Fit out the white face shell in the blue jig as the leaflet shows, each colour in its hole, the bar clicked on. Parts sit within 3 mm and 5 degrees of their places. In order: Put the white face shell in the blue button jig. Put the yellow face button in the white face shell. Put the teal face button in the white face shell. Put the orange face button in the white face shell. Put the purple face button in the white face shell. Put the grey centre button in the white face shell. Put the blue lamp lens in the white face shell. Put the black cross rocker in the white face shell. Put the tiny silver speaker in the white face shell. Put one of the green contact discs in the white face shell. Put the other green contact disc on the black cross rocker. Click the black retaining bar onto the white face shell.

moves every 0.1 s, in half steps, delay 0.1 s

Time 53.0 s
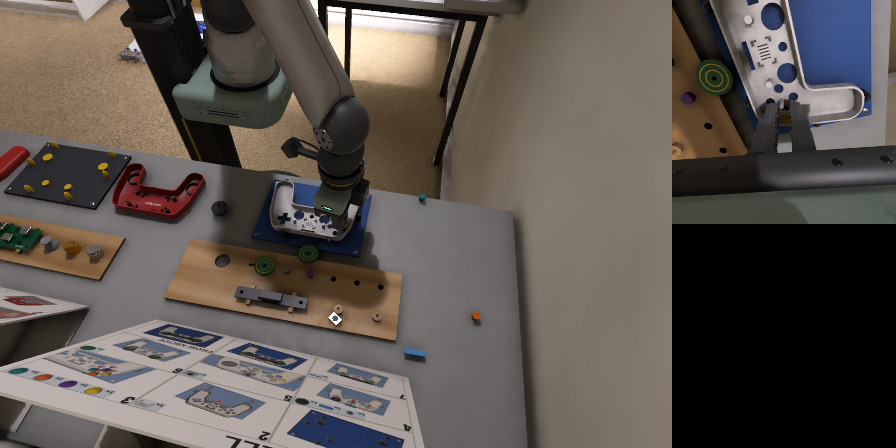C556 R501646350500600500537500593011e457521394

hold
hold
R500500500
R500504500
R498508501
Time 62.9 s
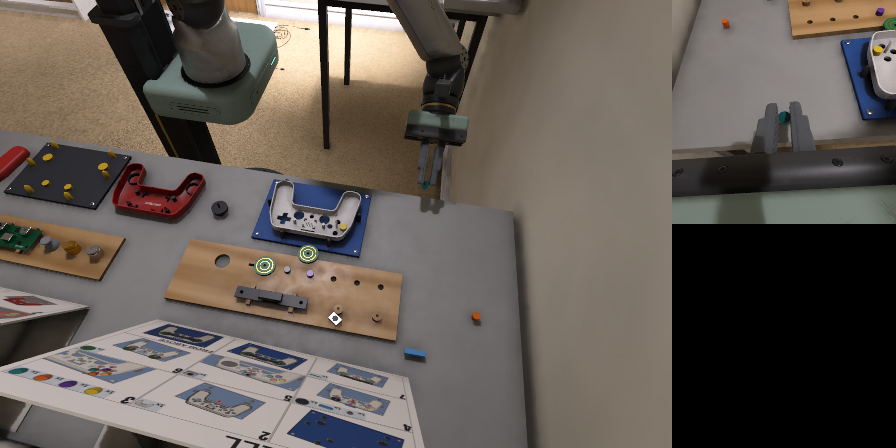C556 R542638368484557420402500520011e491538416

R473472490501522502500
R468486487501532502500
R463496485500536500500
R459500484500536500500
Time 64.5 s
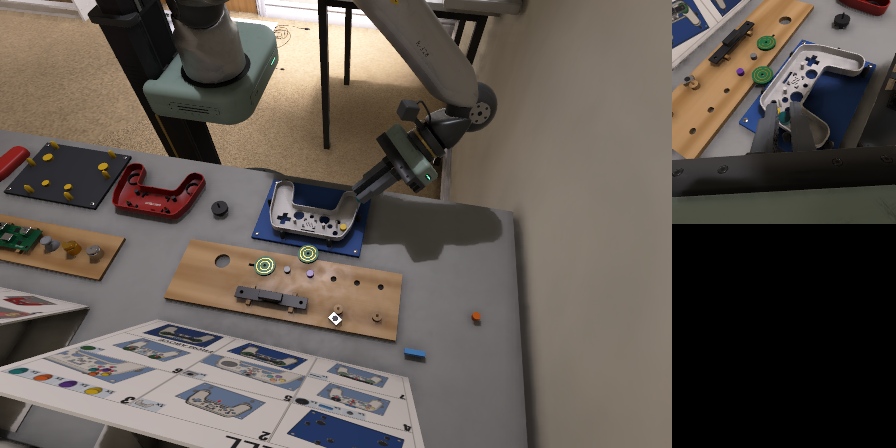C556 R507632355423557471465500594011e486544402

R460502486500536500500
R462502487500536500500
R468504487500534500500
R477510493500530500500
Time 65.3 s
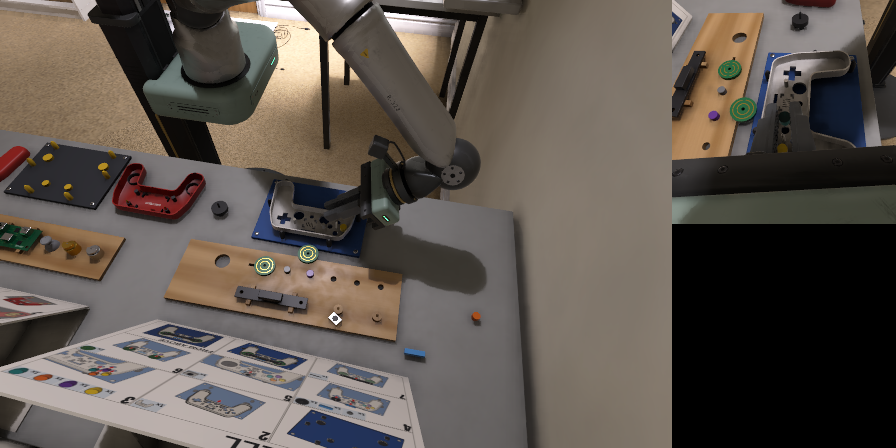C556 R495639351418557503504500600011e483553392

R500524500
hold
hold
hold
R500502500
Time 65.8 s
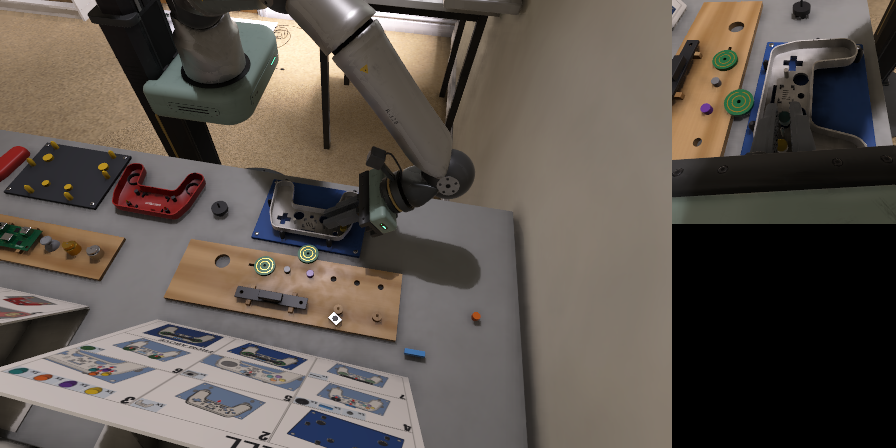C556 R495644350418557503503500600011e483556390

R502506499
R502508499
R500510500
R500508500
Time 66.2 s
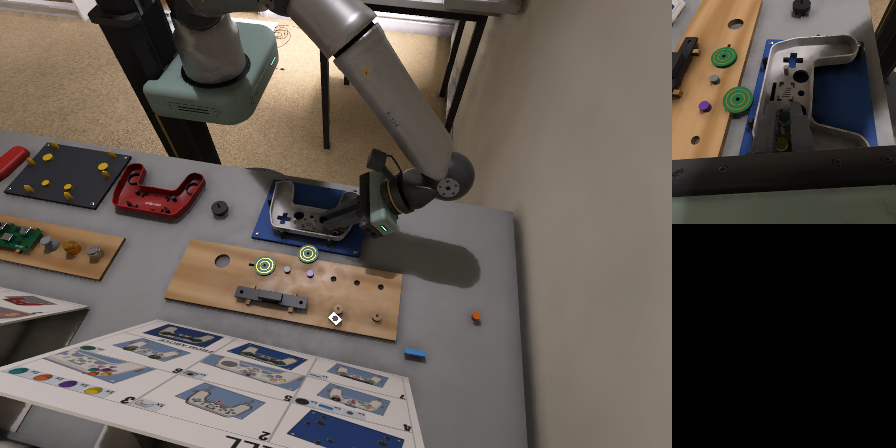C556 R495645350418557503503500600011e483557390

R500504500
hold
hold
R500500500500500500510
R500500500500500500505
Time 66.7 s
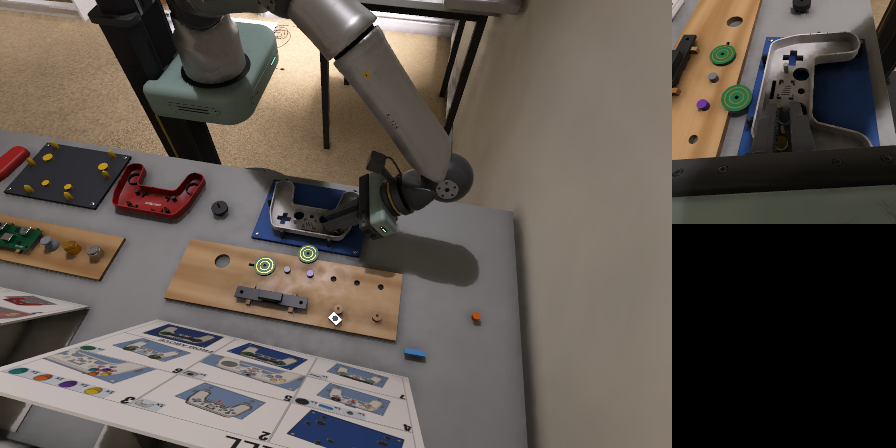C556 R495646350418557503503500600011e483558390

hold
hold
hold
hold
R500486500
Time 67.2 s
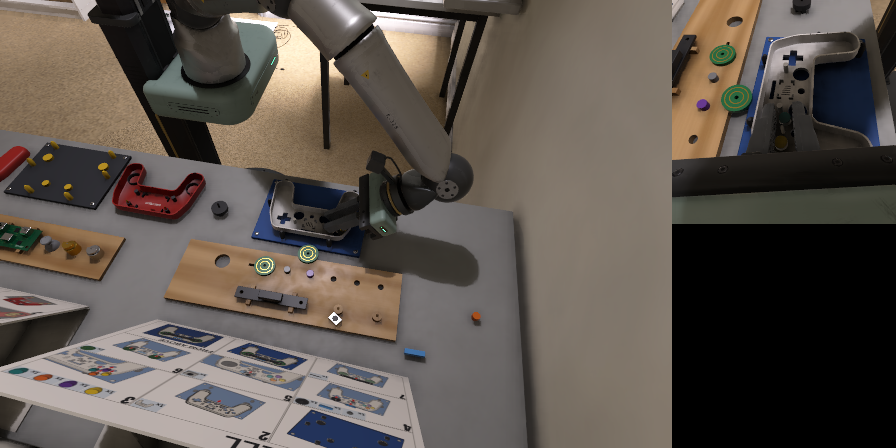C556 R495646350418557503503500600016e483558390

R500462500
R505448496500498500507
R515448489500496500500
R526458483500488500500
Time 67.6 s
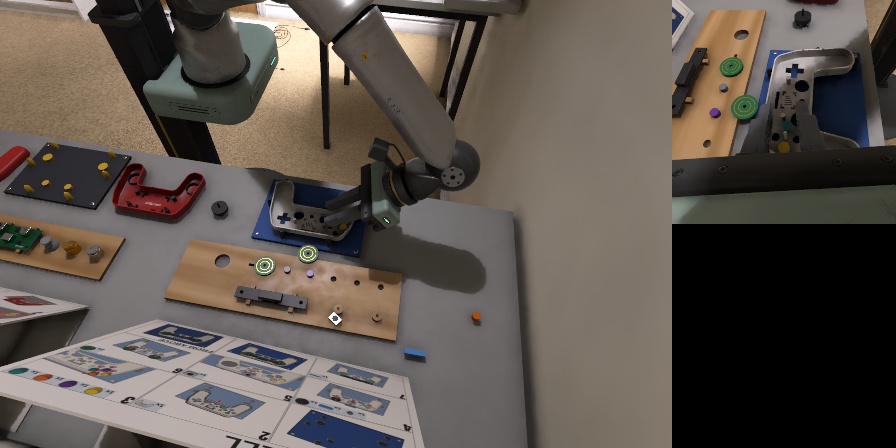C556 R496638350418557502502500600023e482554391

R530476477500476500500
R535490471500466500500
R542496467500464500500
R547498465500462500500
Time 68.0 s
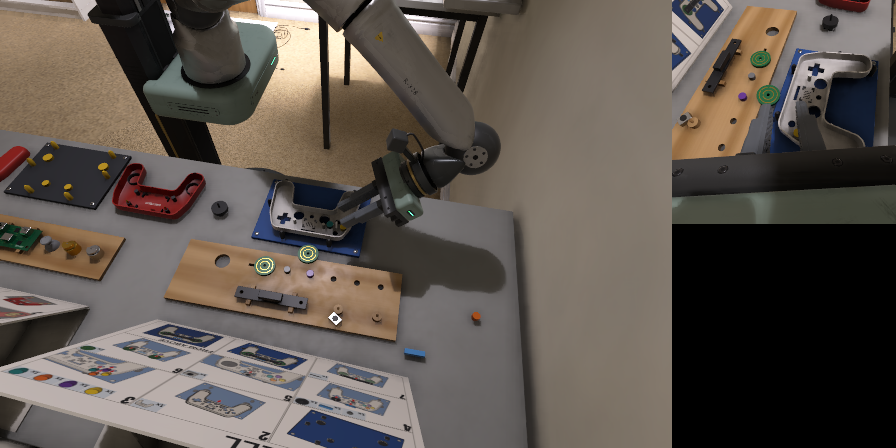C556 R503633344420558486483500599023e485552394

R551500464500462500500
R551500462500462500500e513510506
R552500461500462500500e510508505
R552500461500462500500e511506507
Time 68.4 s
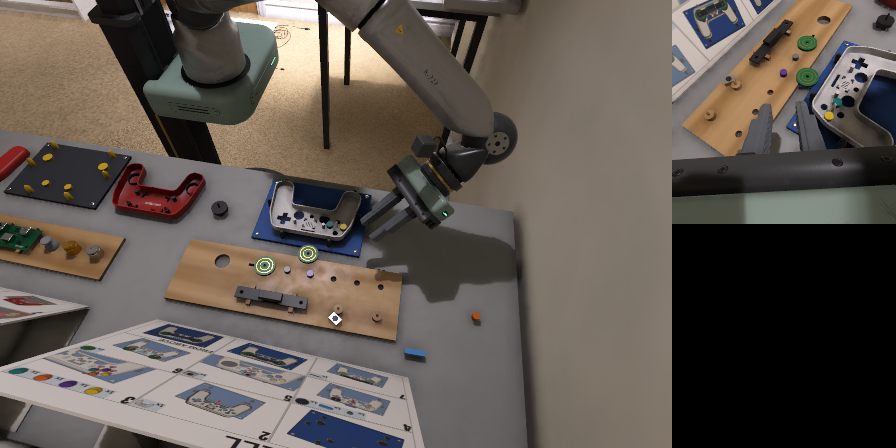C556 R514633336426558464456499590023e488554397

R553500463498462501500e509504508
R549502463497462499500
R551500464499462498500
R551500464500462500500
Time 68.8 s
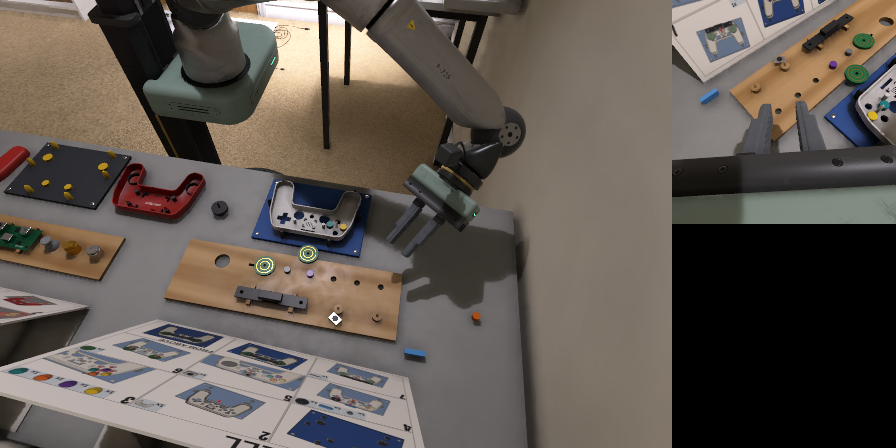C556 R525633328440557444432500574023e491556398

R553500463500462500500
R553500463500462500500
R551500462500462500500
R551502462499462498500
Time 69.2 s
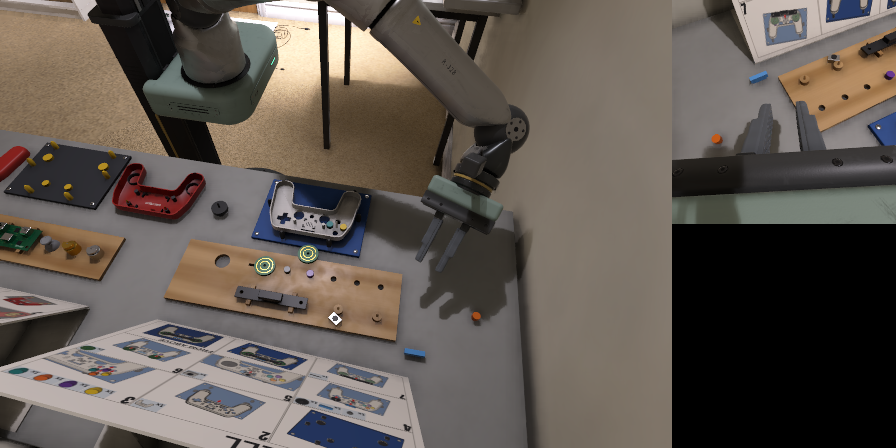C556 R537633320458557430414499551023e491556398

R551500462499462498500
R549502465500462500500
R548504467500462500500e487502485
R543508471499462498500
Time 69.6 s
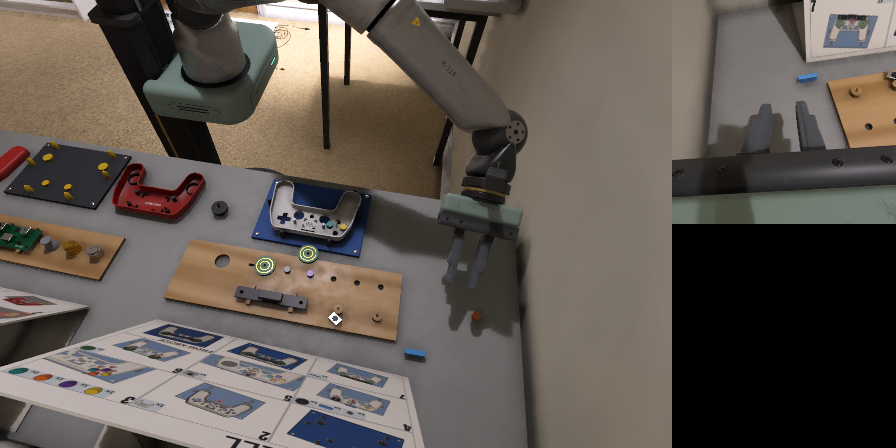C556 R548633312479557421403499525023e491557397

R534512476499466498500
R528520482499476498500
R522530484500486500500
R517536488
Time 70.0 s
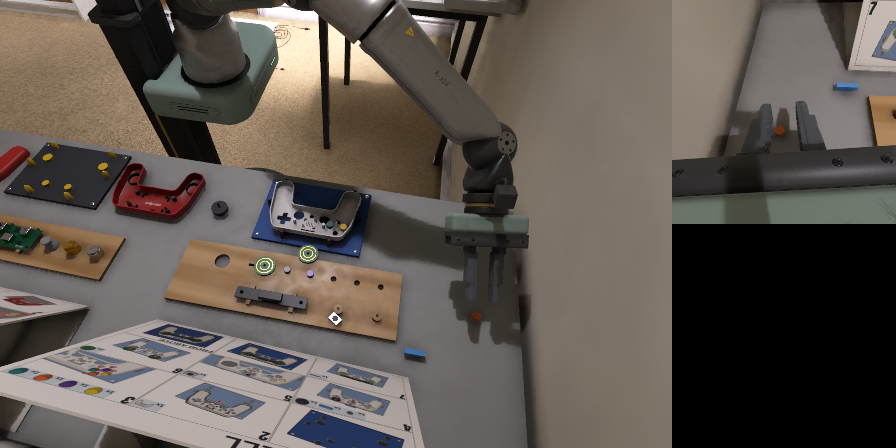C556 R555636307497557418400500504023e489558395

R509540495
R504532499
hold
R500502500
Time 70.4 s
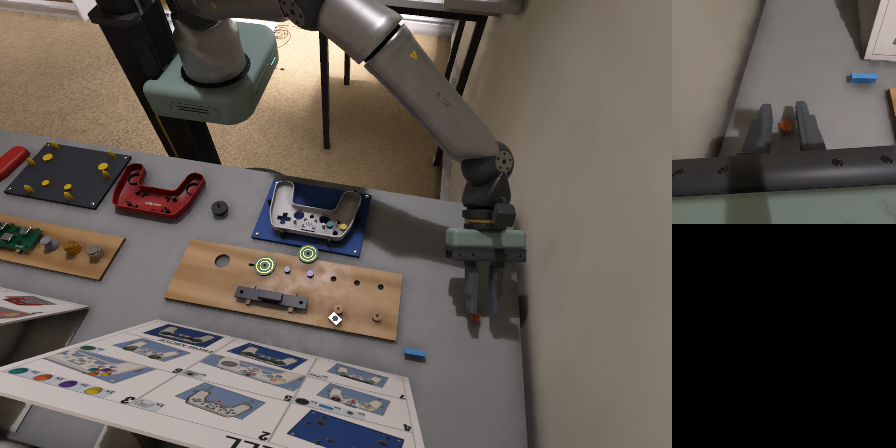C556 R557644305498557418400500502023e491564394

hold
hold
R499516498
R499530498
R500528500
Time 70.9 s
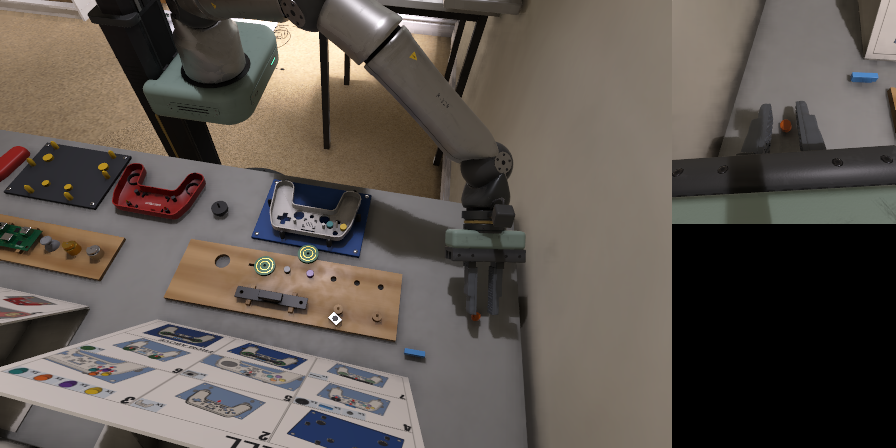C556 R557645305498557418400500502023e492565394

R500514500
hold
hold
R500500500500500500489
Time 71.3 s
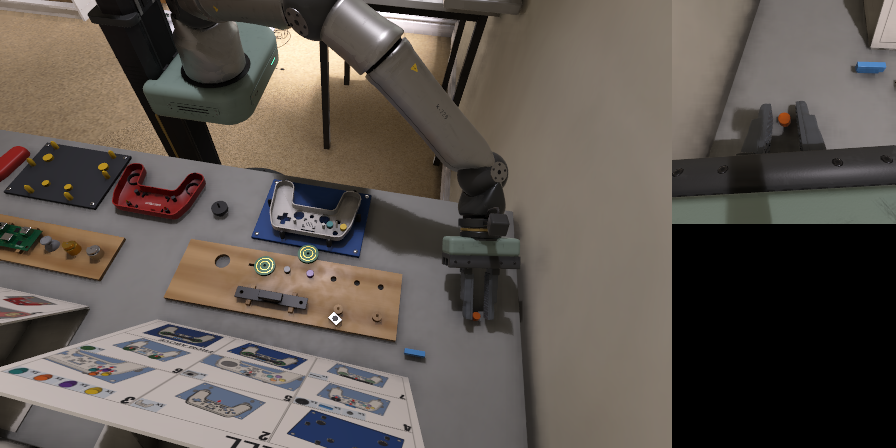C556 R557649305498557418400500502023e493568393

hold
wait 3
R500500500500500500497
R500500500500500500509
R500500500500500500490
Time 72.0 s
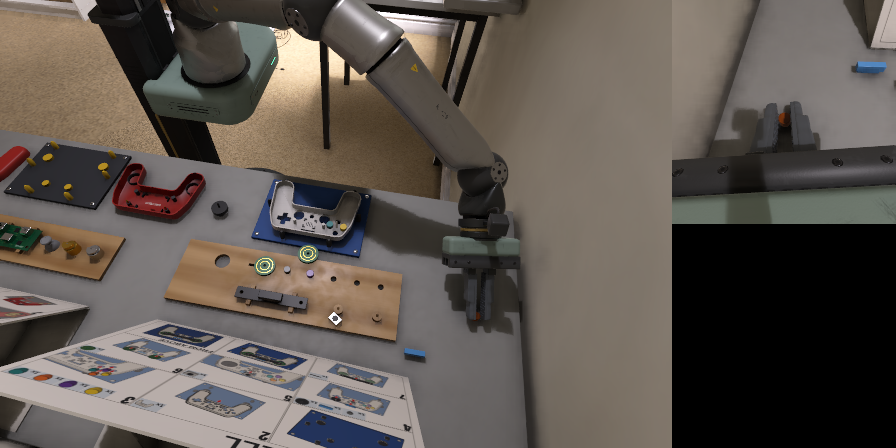C556 R557649305498557418400500502012e493568393

hold
hold
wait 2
R500482500
R500460500
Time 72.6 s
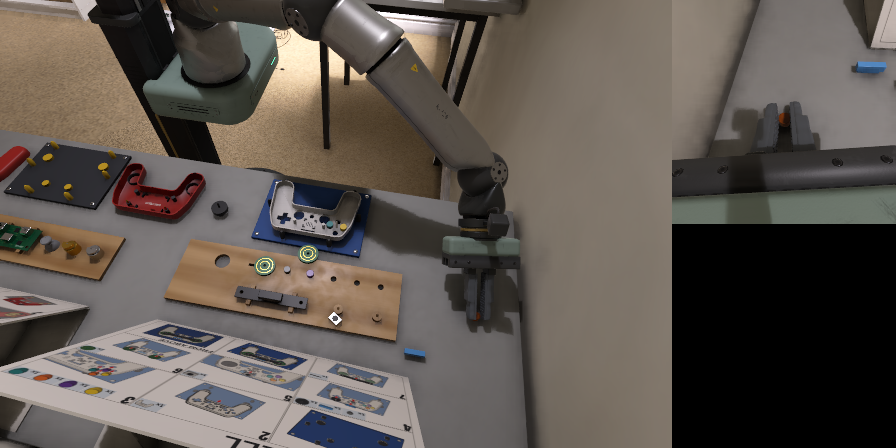C556 R557649305498557418400500502011e493568393

R498446501
R498444501e481464500
R488444508
R472448518
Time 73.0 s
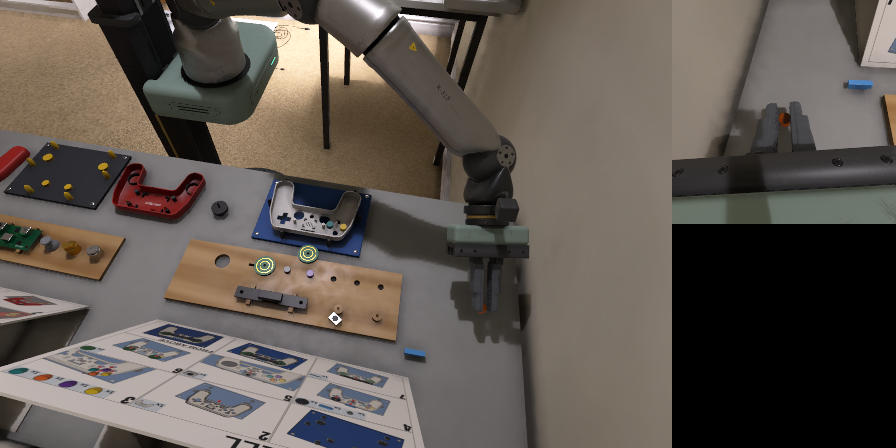C556 R557639305498557418400500502011e490561394

R450464534500498500500
R429484547502498499500
R417494555502498499500e453422524
R414498558500496500500e454430526
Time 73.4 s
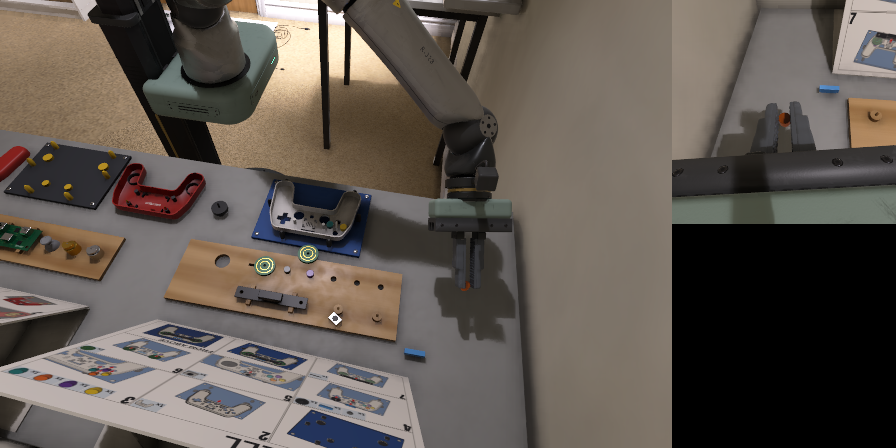C556 R547631312499557418400500501011e483545398

R412502559e457436529
R412502559501498502500e459442529
R413500556501498502500
R412500557502498499500
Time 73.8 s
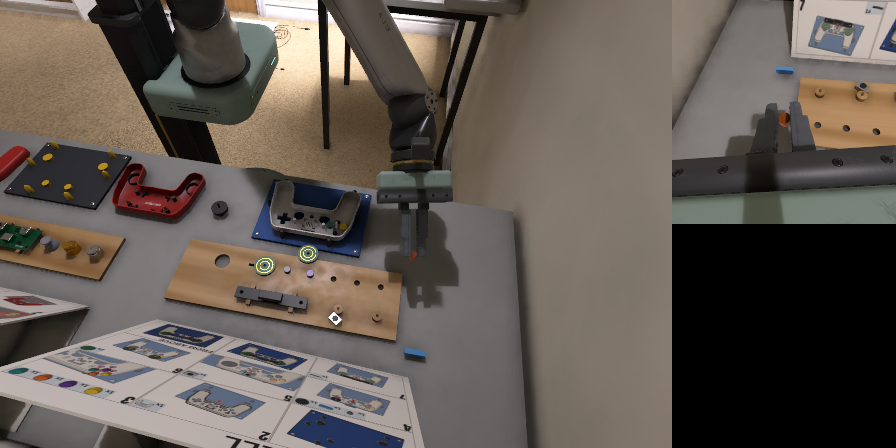C556 R528630325502557418400500498011e473531404

R412502559502498499500
R415504556500498500500
R424510551501496502500
R434518543
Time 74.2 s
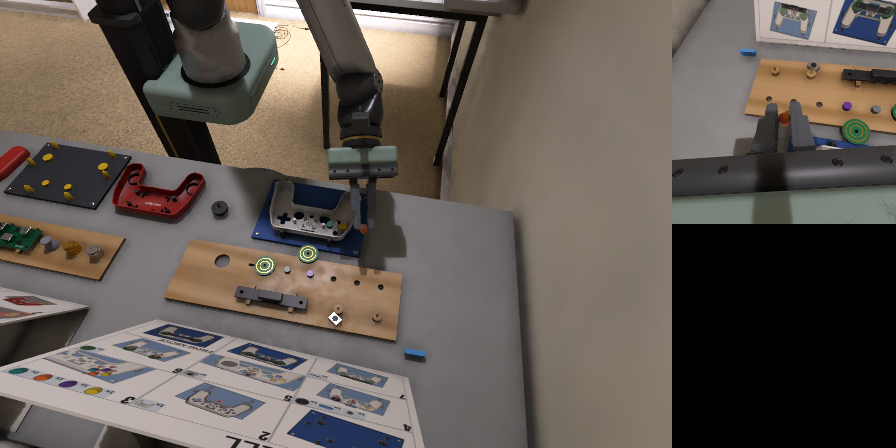C556 R509631338504557418400501496011e464521411

R457536529e495506485
R481552513500500500500
R494552502
R500542500
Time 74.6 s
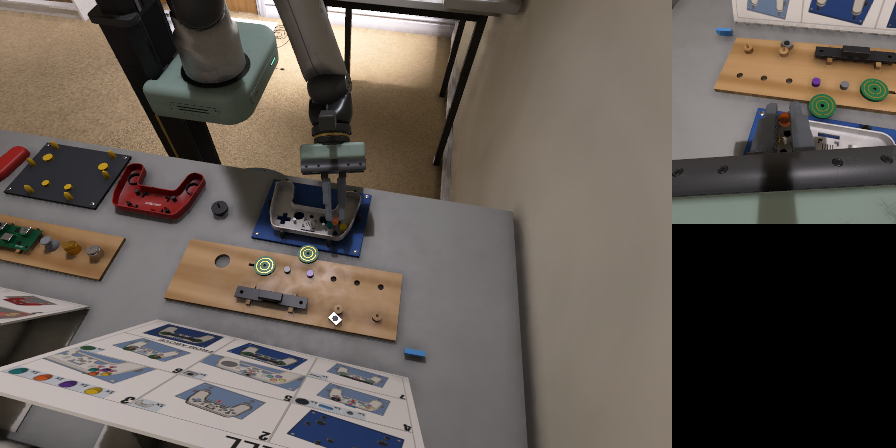C556 R499638345505558418400500494011e463521408

R501524502
hold
R500500500
hold
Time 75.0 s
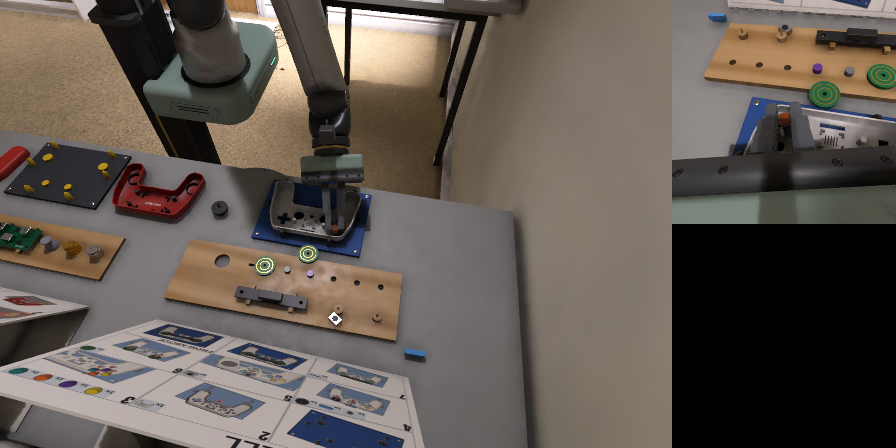C556 R499644345505557418400500494011e466525405

hold
hold
R500502500
R500506500
R500508500
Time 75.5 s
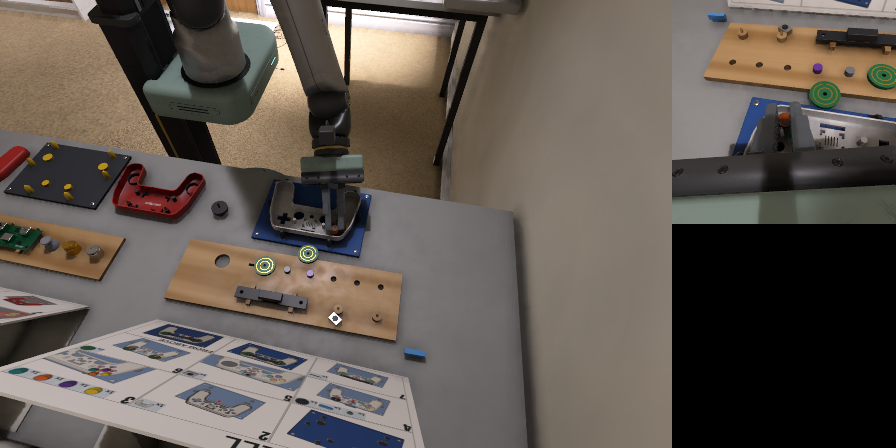C556 R499644345505558418400500494011e466525405

hold
R500502500
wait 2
R500500500500500500510
R500500500500500500505
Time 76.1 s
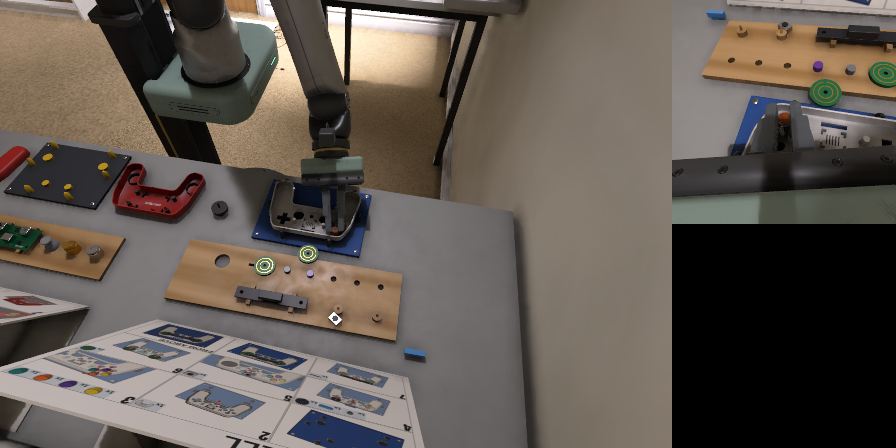C556 R499645345505558418400500494011e467526404

hold
hold
hold
hold
R499492498
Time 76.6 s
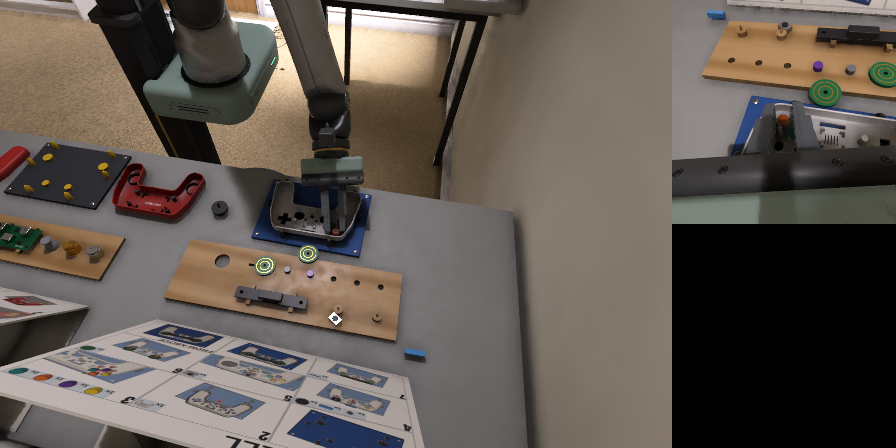C556 R499645345505557418400500494016e467526404

R497470492
R492458484500504500507
R485466473504514499500
R479478463508524499500
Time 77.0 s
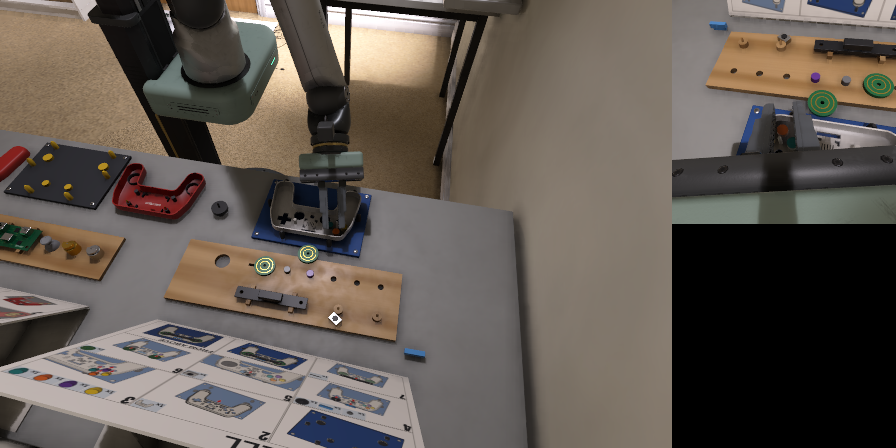C556 R498640343504558418400500496023e464523407

R474488454508532499500
R471496451510534499500
R471504453510534499500
R473508458508532499500
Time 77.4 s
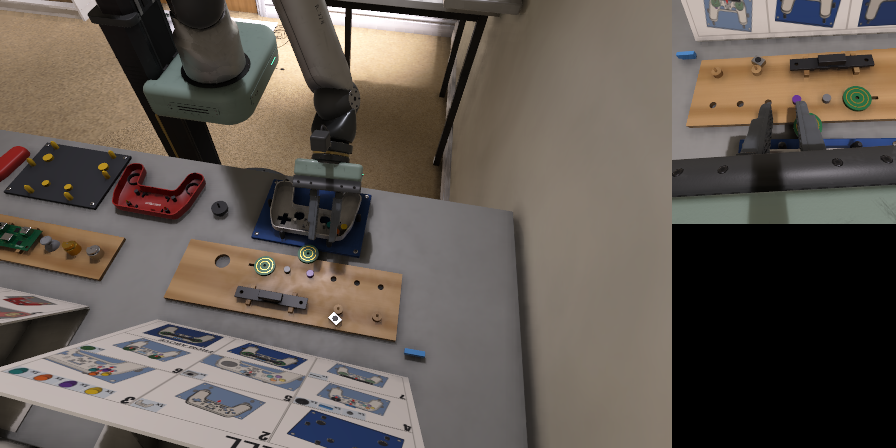C556 R492637334487563423402501517023e463522407

R480514467506524500500e499522471
R485518475504516499500
R490528482502508499500
R496528489
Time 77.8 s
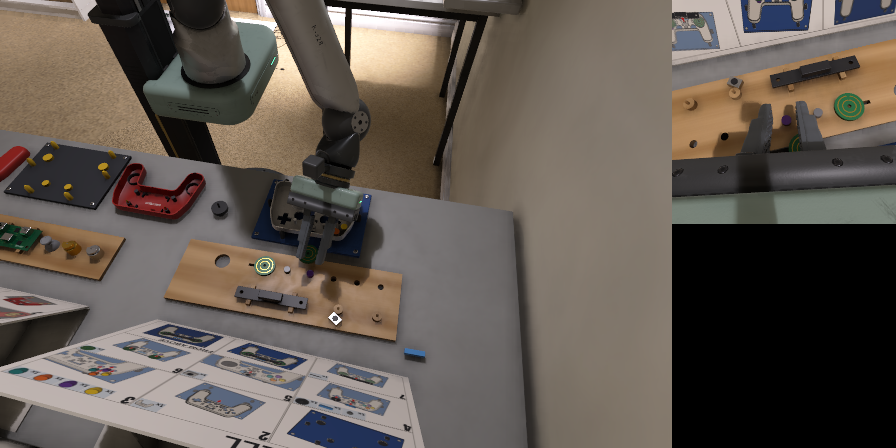C556 R488640326473567430407500536023e463527401

R498518494
hold
hold
R500514500
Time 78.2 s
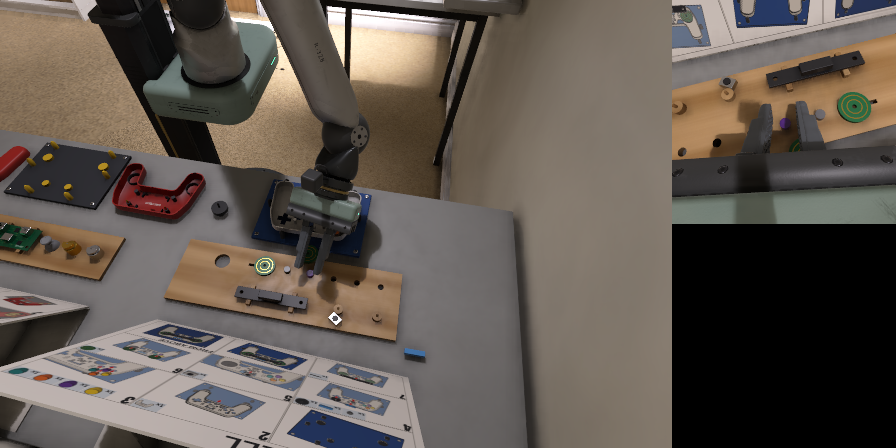C556 R487644324473567431407500537023e464530399

R500528500
R500526500
R500514500
R500506500
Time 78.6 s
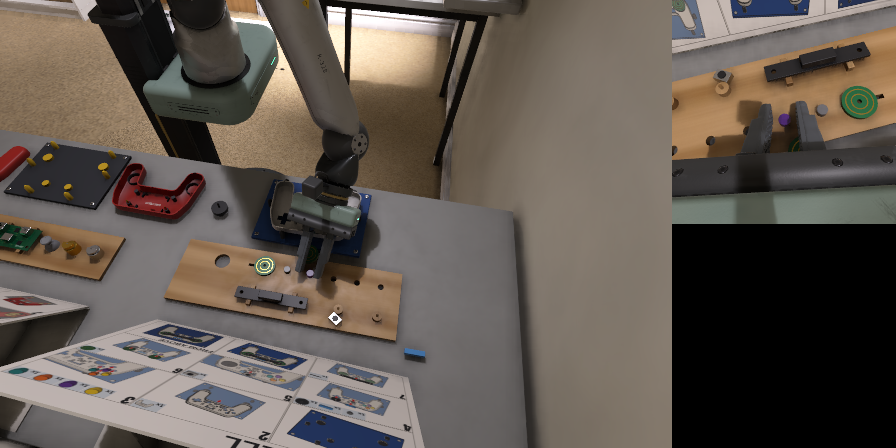C556 R487648324473567431407500536023e466532397

hold
hold
R500500500500500500489
hold
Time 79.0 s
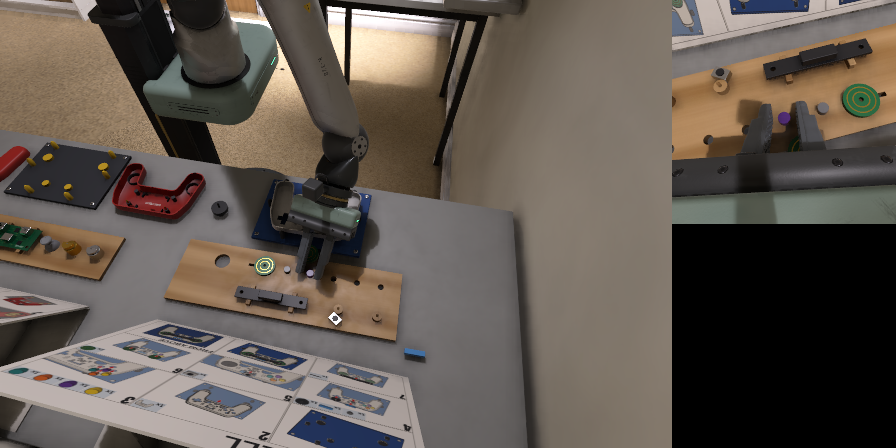C556 R487649324473567431407500536023e466533397

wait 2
R500500500500500500497
hold
R500500500500500500494
hold
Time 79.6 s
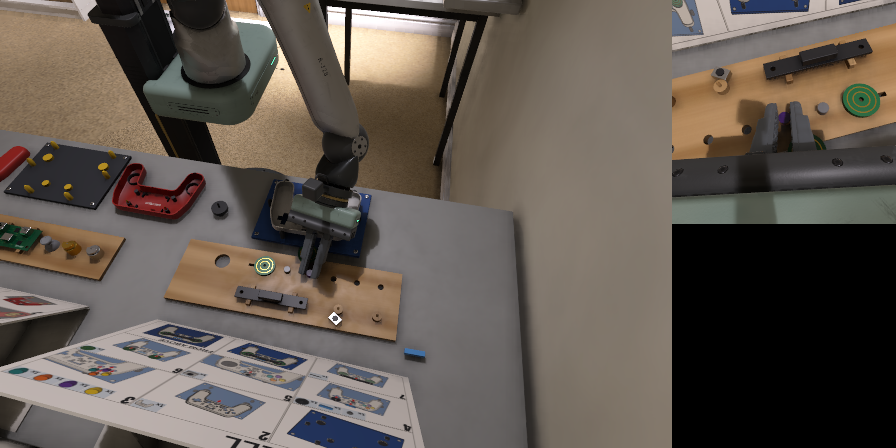C556 R487649324473567431407500536011e466533396

hold
hold
R500482500
R500462500
R500450500
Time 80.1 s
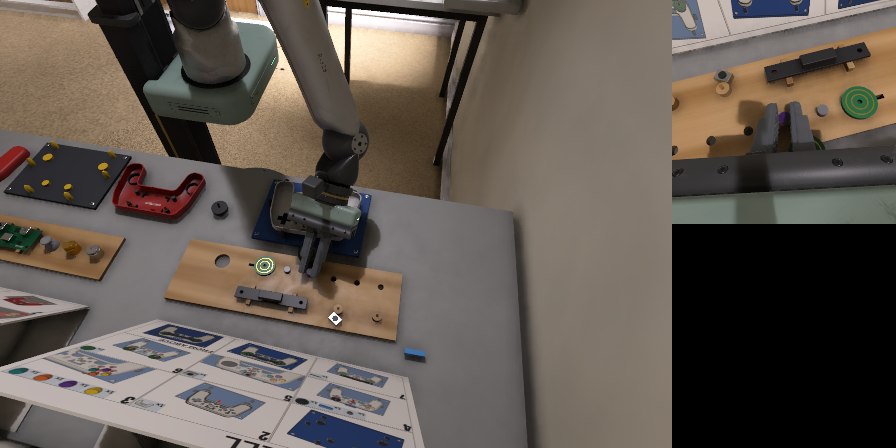C556 R487646324473567431407500536011e466532397

R501448504
R510454524500496500500
R522464546500492500500
R533478567500488500500e497472535
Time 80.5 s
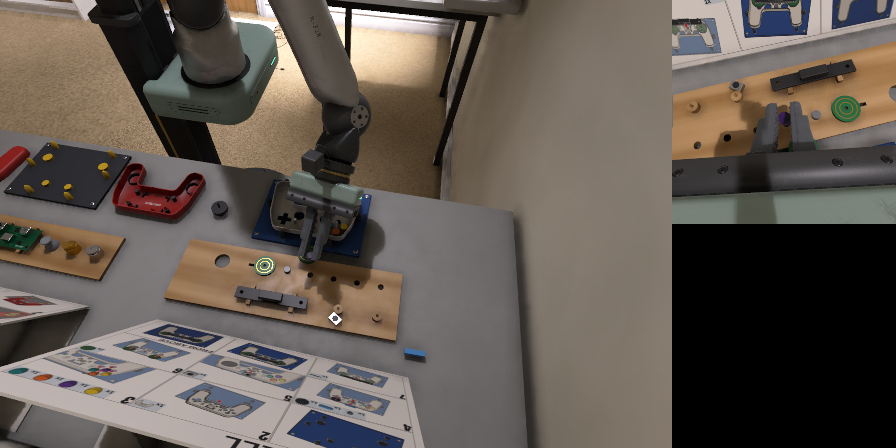C556 R489635328475567430406500534011e462525403

R538492582500486500500e503476533
R539502584500484500500e509484533
R536510576500484500500
R524524553500490500500
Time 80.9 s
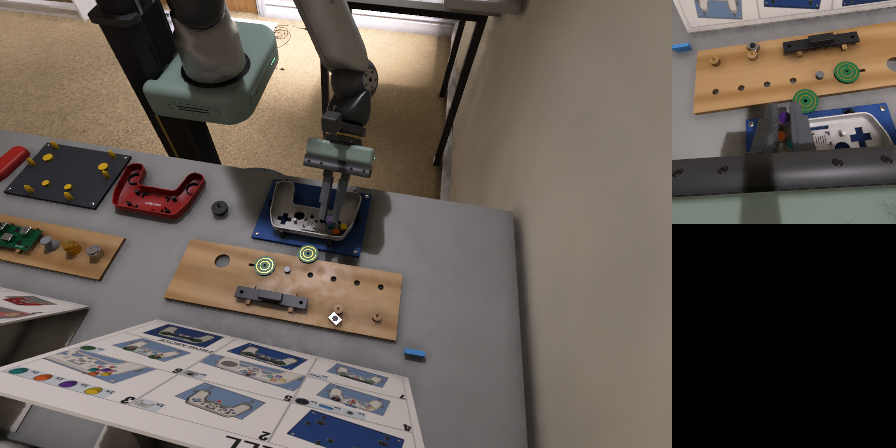C556 R497634345483567428403500523011e463519411

R514540529
R506544513
R501538504
R500522500
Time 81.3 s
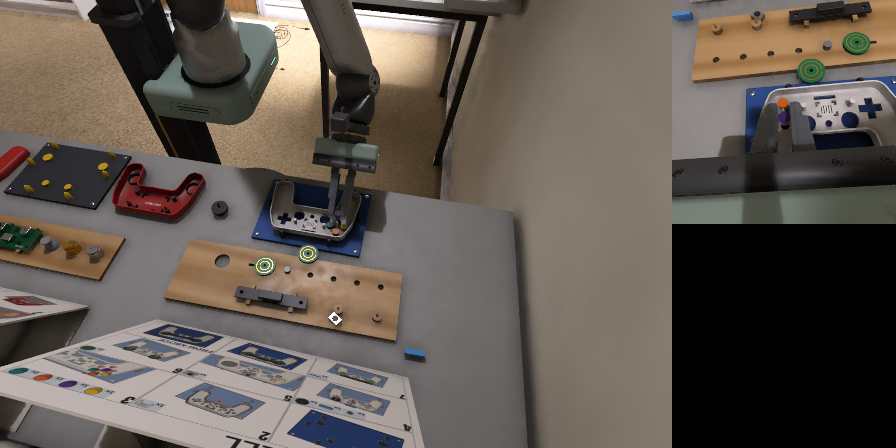C556 R500642351485567427402500521011e468522411

hold
hold
hold
hold
R500504500
